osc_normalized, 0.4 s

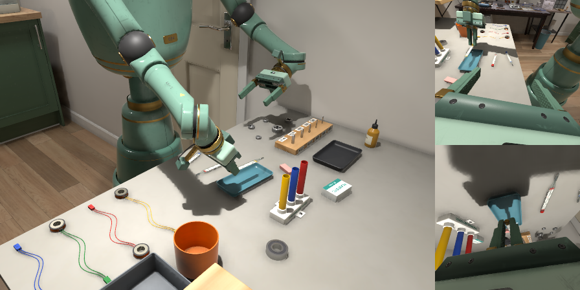R 485 -152 67, 13 55 -83, -97 24 0, 11. L 372 138 143, -21 -88 -42, -95 28 -13, 110. Camera 897 -784 571, -51 70 -50, 81 59 1

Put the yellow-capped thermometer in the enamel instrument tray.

[-0.007, -0.003, -0.059, -0.013, 0.006, -0.001, 0.86, 0.000, -0.001, 0.000, 0.000, 0.000, 0.000, -1.00]
